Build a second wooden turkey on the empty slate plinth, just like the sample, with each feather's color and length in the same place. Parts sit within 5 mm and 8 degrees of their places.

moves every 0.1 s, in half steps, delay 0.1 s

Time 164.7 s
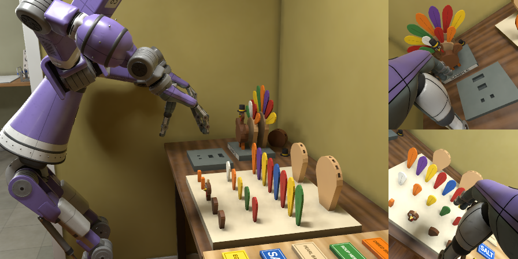C515 R490572522500600500596500526096t515488623i521606624m504606625r487607622e402489516 L484581650500600500404500474096t515512623i521394624m504394625r487393622e441559712

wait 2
R505502505500496498500
R512502512497492494500
R521504521497488490500e514502500
R526506528494484487500e522502499
R534508535492478485500e526506496
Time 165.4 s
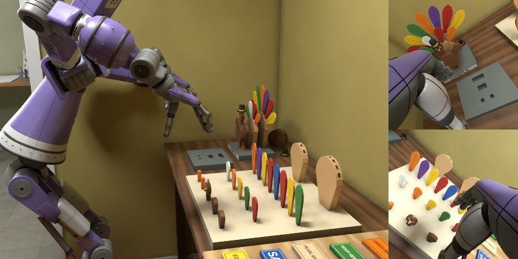C515 R493573525505600498594496533096t515488623i521606624m504606625r487607622e404490515 L484581650500600500404500474096t515512623i521394624m504394625r487393622e441559712

R539508543491474481500e529510494
R544510552491472477500e533514493
R547508556488472472500e535516491
R547512560485472470500e539522490
R548512562483472468500
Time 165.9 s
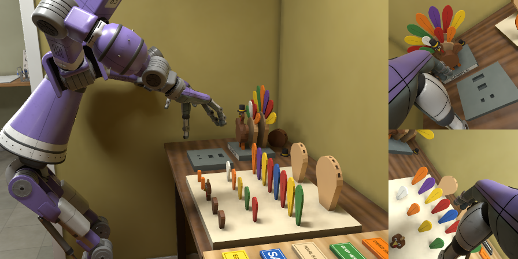C515 R505575537527596492581482555096t515488623i521606624m504606625r487607622e412492514 L484581650500600500404500474096t515512623i521394624m504394625r487393622e441559712

R548512562481474464500e543532490
R545508558478478463500e541534490
R540510555474482463500e541540488
R536512549470486464500e541544488
R528512538467492467500e539548488
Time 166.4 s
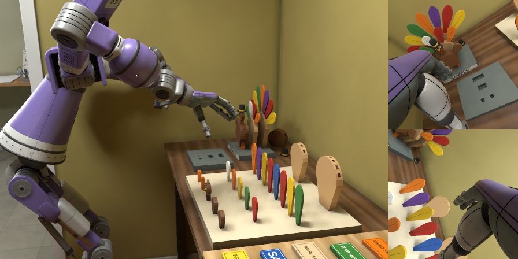C515 R518577552557580482561474575096t515488623i521606624m504606625r487607622e424500512 L484581650500600500404500474096t515512623i521394624m504394625r487393622e441559712

R520514527463496471500e535550489
R513516516460502476500e530558487
R503522510459508482500e528570486
R493528507468514491500e519586481
R485534508492522501500e511606482
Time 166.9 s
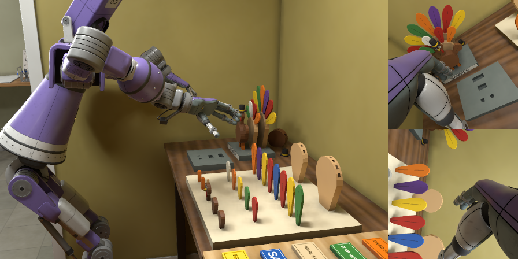C515 R522581557571556457558488581096t515488623i521606624m504606625r487607622e433514509 L484581650500600500404500474096t515512623i521394624m504394625r487393622e441559712

R485534506522528509500e495608479
R484532498540532512500e477608483
R481528483546536513500e461604486
R477526465546540513500e446598488
R467526442543544514500e434586494
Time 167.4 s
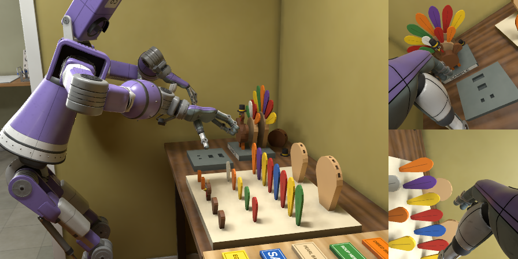C515 R517591556552574456579478557096t515488623i521606624m504606625r487607622e430542504 L484581650500600500404500474096t515512623i521394624m504394625r487393622e441559712

R461524427539546514500e424574495
R453524416532546513500e421560500
R446522411528544512500e420544504
R440520408524544513500e416534504
R434516407520544513500e418528508
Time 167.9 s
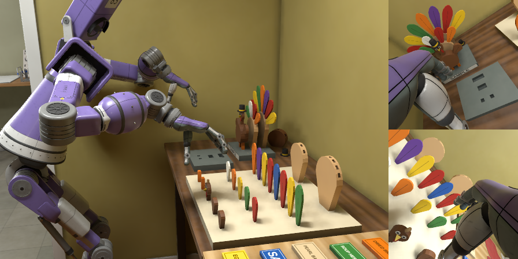C515 R503598535525591467597478511096t515488623i521606624m504606625r487607622e409560503 L484581650500600500404500474096t515512623i521394624m504394625r487393622e441559712

R432512413516540512500e425522511
R431508417514538510500e427510511
R433504427509534509500e433502510
R436502435507530507500e441498511
R443500446505524507500e449496510
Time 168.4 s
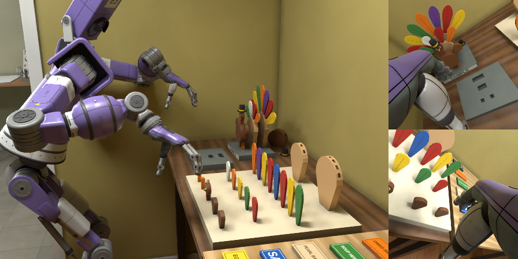C515 R484601514506597475596487475096t515488623i521606624m504606625r487607622e388565506 L484581650500600500404500474096t515512623i521394624m504394625r487393622e441559712

R449498453505520505500e457496512
R460496463503516504500e467494509
R472498476501512504500
R484500488500506502500
R493500495
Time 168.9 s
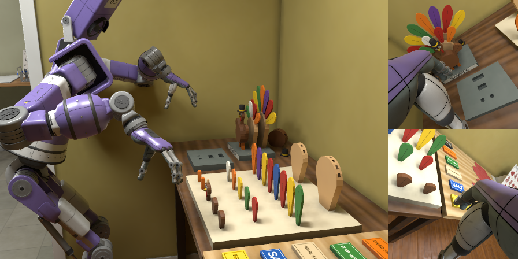C515 R473600504499598478591492460096t515488623i521606624m504606625r487607622e378564509 L484581650500600500404500474096t515512623i521394624m504394625r487393622e441559712

hold
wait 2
Ri499500500m500495500r500499500
Ri497500500m500471496r500482501
Ri495500500m501447477r501452490
Rm502448460r502438461
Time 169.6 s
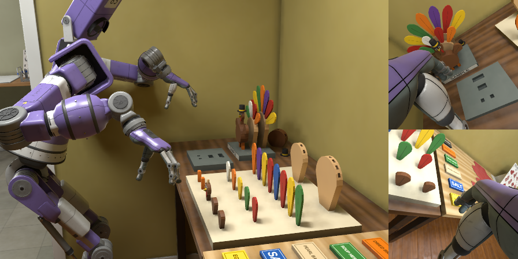C515 R472600503499598478591492460093t515488623i519606624m504587624r488595623e377564509 L484581650500600500404500474096t515512623i521394624m504394625r487393622e441559712

Ri497500500m502469456r502457449
Rr502483462
Rm500499489r501498481
Rm500500496r500500492
Rt500502501i500494502 L500500498
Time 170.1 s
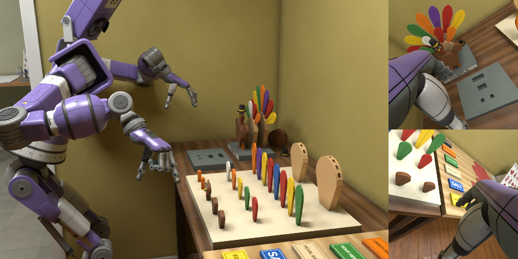C515 R472600503499598478591492460072t515488623i515605624m506544576r490540569e377564509 L484581650500600500404500474096t515512623i521394624m504394625r487393622e441559712

R498500498500502500500t500507501i500488501m500499499r500500498 L497498490496504503500e502490502
R493500497t500512501i500485501 L493496477491508507500e505478503
R491502497500502500500t500514501i500489500 L486492462484512513500e506474501
R491502497i500490500 L480490448478518517500e507488493
R491502497i500488500 L477486443475522520500
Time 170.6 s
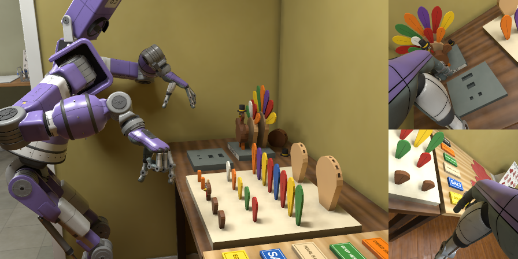C515 R471600503499598478591492459049t515502627i515589626m506543574r490540566e376564510 L482580643493599492402492481096t515512623i521394624m504394625r487393622e442555712

R491502497500502500500t500503498i500489500 L477484441473522520500
R491502497t500508499i500489500 L475482443472522518500
R491502497t500511500i500488500 L473480443472524518500
R491502495500502500500t500511500i500494500 L474478449472524516500
R491502495t500511500i500494500 L475476451472522514500
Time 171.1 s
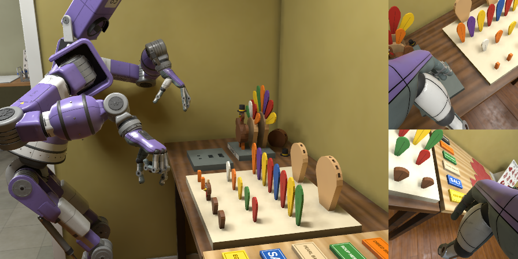C515 R469601502498598478590492458029t515513624i515571626m506543574r490540566e374565511 L474575627472592472404473506096t515512623i521394624m504394625r487393622e444558707

R489502496500502500500t500510500 L473476455472522514500
R485504496500502500500t500503500i500498500 L473472457470524515500
R483504494500504500500t500508498i501489497m500500499r500500499 L472472462470522515500
R483504492t500501500i500499500m500501500r500500501 L473474468470522513500
R483504492500504502500t499504500i499502500r500500501 L474474472468520513500
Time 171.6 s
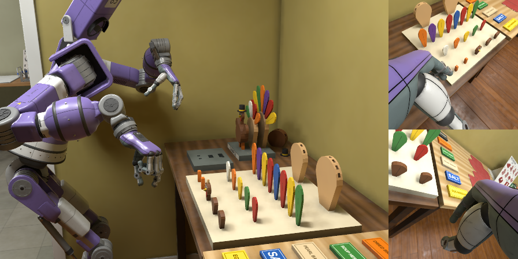C515 R465602501498598478589492456013t515525624i516562624m506543574r490540566e370565513 L466567615453577457412466534096t515512623i521394624m504394625r487393622e444563703

R483504494t501510498i501493498m500500499r500500499 L476474475468520513500
R483504494500502500500t500500501i499502500m500499500r500500499 L479476481468520513500
R483504494500504500500t500499501 L480476485467518511500
R481504495m500500501r500500501 L478480489465518511500
R481504495500502500500 L479482493465516511500
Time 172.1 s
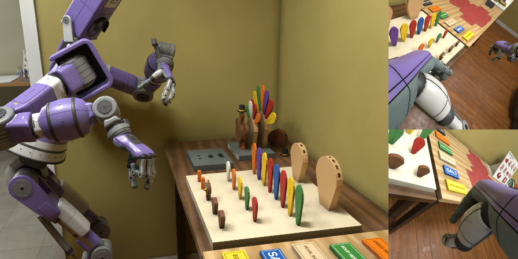C515 R460603499497598478588493453012t515527625i515565625m506543574r490540565e366566515 L459560610437557447424471558096t515512623i521394624m504394625r487393622e441572700

R483504492500502500500 L482486499466514513500
R483504492500504500500 L484490504466514513500
R483504492500504500500 L485498510464512514500
R483504494500504500500 L486504514464510514500
R483504494 L485512520466506513500
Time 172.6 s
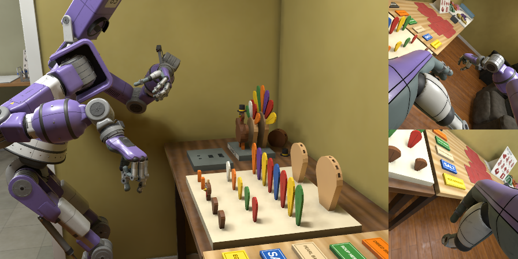C515 R456604497496598479587493451013t515527625i515566625m506543574r490540566e361566518 L454556610425530441435485575096t515512623i521394624m504394625r487393622e434585698

R483504494500504500500 L483518523464506515500
R483504492 L482528527464504515500
R483502492500502500500 L480538529464502517500
R481504493500504500500e483490509 L472550532466498519500
R481504495e485490508 L467558535467496521500
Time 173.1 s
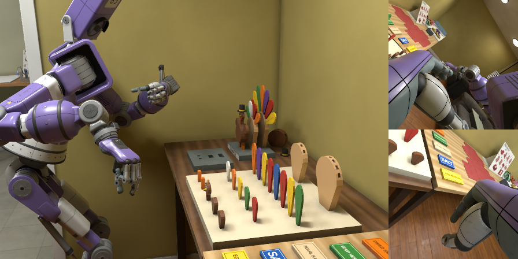C515 R451605496496598479585493448013t515527625i515566625m506543574r490540566e357566521 L449562617421499438438502579096t515512623i521394624m504394625r487393622e417600696

R483504494500502500500e487496510 L457566537469494523500
R485504494500502500500 L447576536469494525500
R487502496 L434580534472492526500
R491502497498502500500 L422582532474492528500
R491502497 L411578527478492528500
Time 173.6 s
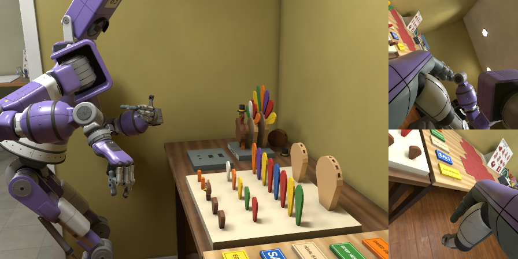C515 R447606495495598479584492447013t515527625i515566625m506543574r490540566e354565524 L436580627430465438432508572096t515512623i521394624m504394625r487393622e386612693

R493502497500502500500 L409568524482492527500
R493502497 L400560521484494527500
R493502497500502500500 L391552518484494527500
R491502497 L393540516486494526500
R491502497500502500500 L397532513490496526500
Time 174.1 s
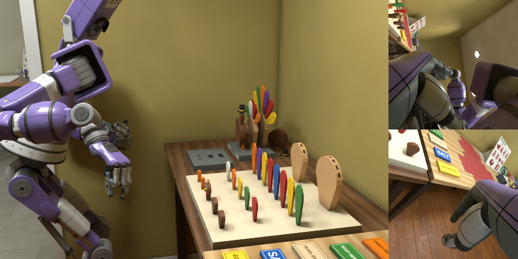C515 R445606494495597478583492445013t515527625i515566625m506543574r490540566e352565525 L410595633447439441425501566096t515512623i521394624m504394625r487393622e351607692

R491500497 L419522510491496520500
R493500497 L442514507494498513500
L470508502497500507500
R500500500 L498500500500500500500
hold
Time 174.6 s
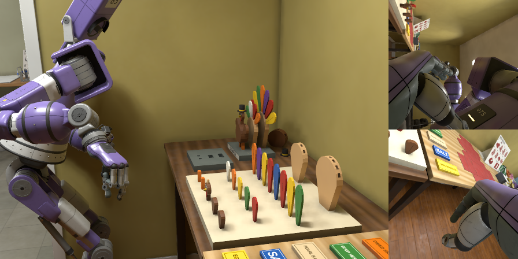C515 R444606493495597478583492445013t515527625i515566625m506543574r490540566e351564526 L397598635456431443423496564096t515512623i521394624m504394625r487393622e335599692

hold
hold
hold
hold
L500500500e498504488
L500498500500500498500e495506464
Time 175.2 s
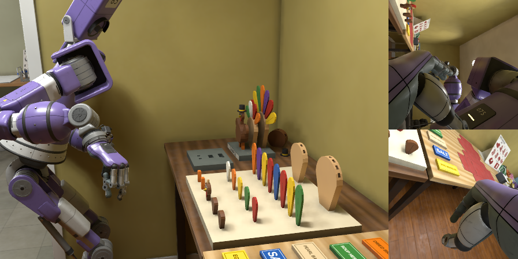C515 R444607493495597478583492445013t515527625i515566625m506543574r490540566e351564526 L397598635457431443423495564096t515512623i521394624m504394625r487393622e335599692

Le490508445
L502500500500500500500e490506447
L502502500500500502500e495504468
Le498500488
hold
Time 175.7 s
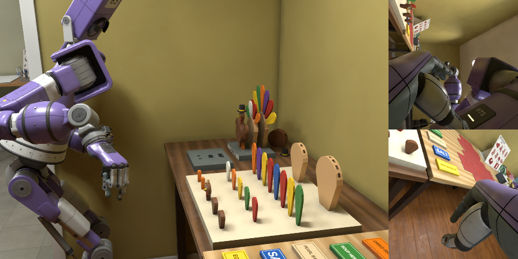C515 R444606493495597478583492445013t515527625i515566625m506543574r490540566e351565526 L397598635457430443423495564096t515512623i521394624m504394625r487393622e332600682

hold
R498500498
R485504494500504500500
R470508488500508500500
R448512477500512500500
R433514470500514500500
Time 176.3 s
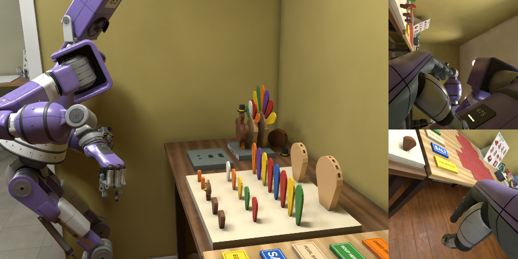C515 R441607492494598479581492442013t515527625i515566625m506543574r490540566e349565528 L397598635457430443423495564096t515512623i521394624m504394625r487393622e333600681

R424516467500516500500
R429516470500516500500
R444514476500512500500
R463510483500508500500
R483504492
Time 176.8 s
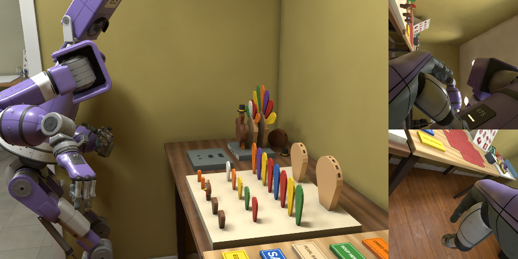C515 R423611485492598480573492432013t515527625i515566625m506543574r490540566e340563540 L397598635457430443423496564096t515512623i521394624m504394625r487393622e333600681

hold
R500500500
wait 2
B500500505
B500501514
B499502525
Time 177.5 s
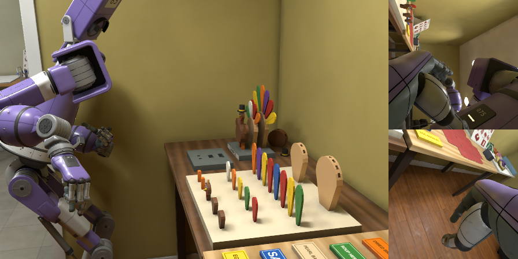C515 R421612484491598480572492431013t515527625i515566625m506543574r490540566e339562541 L397598635457430442423496563096t515512623i521394624m504394625r487393622e332600681

B498503535
B498504544
B498505552
B498505560
L500500500 B498505567
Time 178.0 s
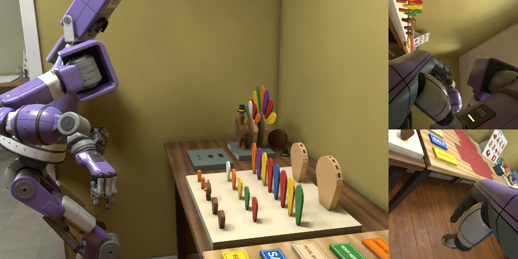C515 R438612493494598479581492442013t515527625i515566625m506543574r490540566e349563538 L394598639465431437415495552096t515512623i521394624m504394625r487393622e323600676

B497506574
B497507578
B497507580
B497506580
B497506582
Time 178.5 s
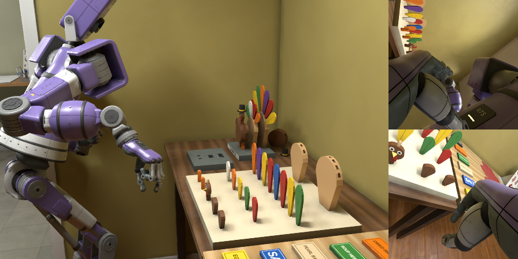C515 R467612517500598478594492466013t515527625i515566625m506543574r490540566e370563537 L385598646483431430404495527096t515512623i521394624m504394625r487393622e307600663

B497507582
B497507578
B497506576
B497506571
B498505564
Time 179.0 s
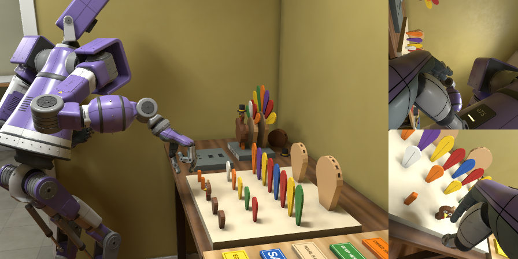C515 R491612552506598479600492495013t515527625i515566625m506543574r490540566e391563542 L374598651505430428400495498096t515512623i521394624m504394625r487393622e295600644

B498505556
B498504549
B499503538
B499502530
B499502519
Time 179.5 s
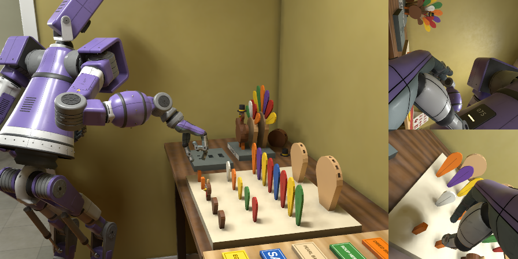C515 R500612578510598481599492515013t515527625i515566625m506543574r490540566e405563549 L366598652519431431403495478096t515512623i521394624m504394625r487393622e290600630

B500501509
hold
hold
hold
hold
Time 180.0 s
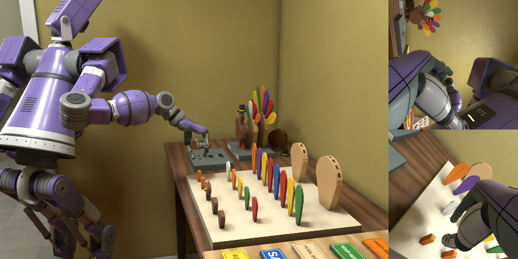C515 R501612583511598481598492518013t515527625i515566625m506543574r490540566e407563550 L365598653521430431403495475096t515512623i521394624m504394625r487393622e289600627

hold
hold
R500520500
R500540498
R498554498
R498558498t500504500i500498500
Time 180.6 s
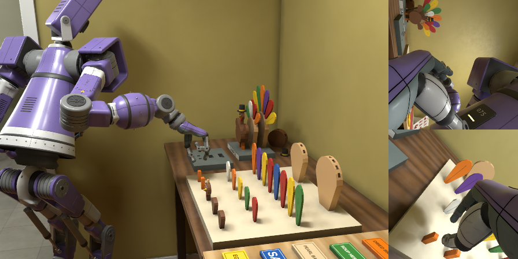C515 R501616583511598481598492518013t515527625i515566625m506543574r490540566e406565551 L365598652521430431403496475096t515512623i521394624m504394625r487393622e289600627

R498554498t500507499i500496500
R500542498t500506500i500496500
R500524500t500505500i501495500
Rt500504500i501495500
Rt500505500i501495500
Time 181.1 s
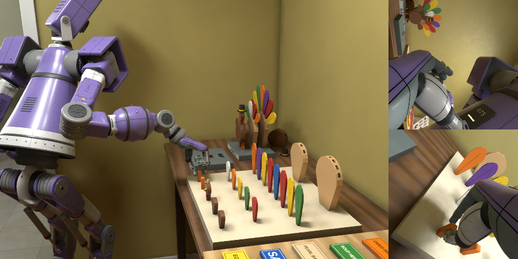C515 R501628582511598481598492518004t515533625i515562625m506543574r490540566e405572554 L365598652521430431403495475096t515512623i521394624m504394625r487393622e289600627

Rt500505500i500495500
Rt500503499i500497499r500500499
Rt501507497i501493497m500500498r500500498
R500498500t501511495i502489495m500500497r500500497
R500482500i502490496m500500497r500500497
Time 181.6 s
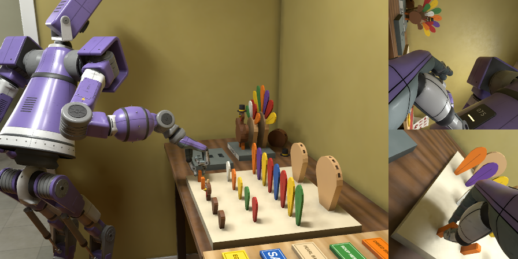C515 R501627583511598481598492518001t515535625i516559625m506544574r490540565e405572554 L365598652521430431403495475096t515512623i521394624m504394625r487393622e289600627

R502464502t501512496m500500497r500500497
R504450514m500500497r500500497
R506446529t501511497i501490497m500500497r500500497
R511458561
R518474590m500500497r500501497
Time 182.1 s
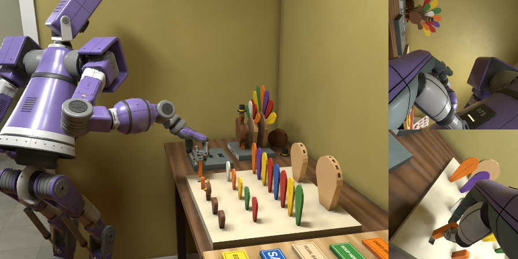C515 R502618585511598481598492518000t515536624i516558625m506544569r490540561e407568552 L365598652521430431403496475096t515512623i521394624m504394625r487393622e289600627

R520484608
R514488609
R508492608m500500497r500501498
R504494609
R500498609e595530553
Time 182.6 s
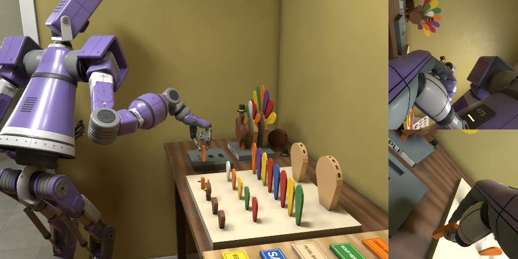C515 R505613612511598481598492518000t515536624i516558625m506544566r490542557e428578559 L365598652521430431403496475096t515512623i521394624m504394625r487393622e289600627

R496500610m500501498r500501499e596524559
R492504606e589522566
R487508605e582522573
R484512597e569518573
R482518586e552516567
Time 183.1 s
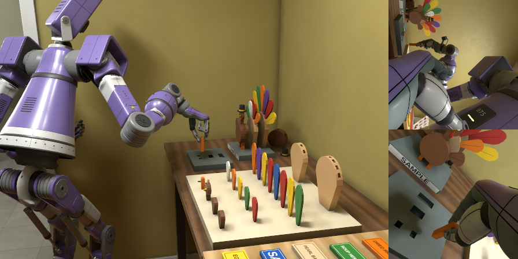C515 R504614640511597481598492518000t515536624i516558625m506545563r490543556e452585575 L365598652521430431403496475096t515512623i521394624m504394625r487393622e289600627

R488528552e524514541
R493532521e502510516
R497524505
hold
hold
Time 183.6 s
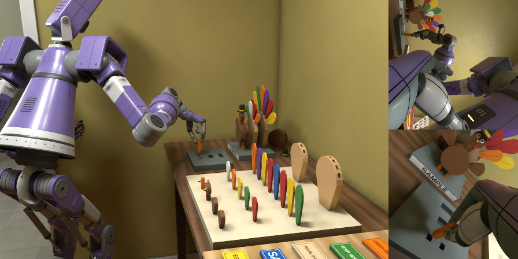C515 R502620653511598481598492518000t515536624i516558625m506545563r490543556e459588584 L365598652521430431403496475096t515512623i521394624m504394625r487393622e289600627

hold
R498506500500502498500
R498512500502504498500
R498514498502504498500
R498514498
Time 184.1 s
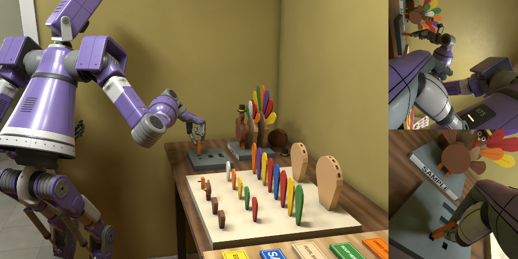C515 R501622653512598482598491516000t515536624i516558625m506545563r490543556e458589584 L365598652521430431403495475096t515512623i521394624m504394625r487393622e289600627

R498514500
R500512500
R500506500
hold
hold
